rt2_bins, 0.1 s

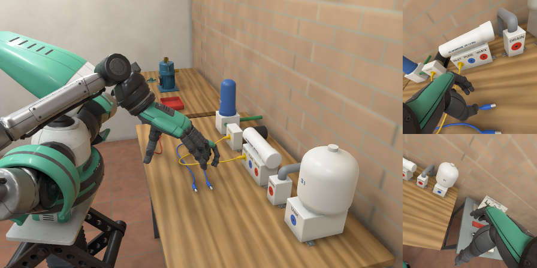R 386 -244 436, 0 0 -100, 100 0 0, 96, tips 15 -12 123, 21 106 124, 4 106 125, -13 107 122, -28 104 102. L 476 274 90, 10 -13 -99, -82 -58 -1, 31, tips 16 -24 124, 23 -70 126, 6 -69 125, -10 -40 66, -21 -39 59. Base. Camera 438 -841 793, 1 89 -45, 100 -1 -1

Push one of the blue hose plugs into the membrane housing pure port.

0 128 128 128 128 128 128 0 128 128 128 128 128 128 128 128 128 128 128 128 128 128 128 125 125 121 130 126 116 172 128 128 128 128 128 128 128 128 128 128 128 128 128 128 128 128 128 128
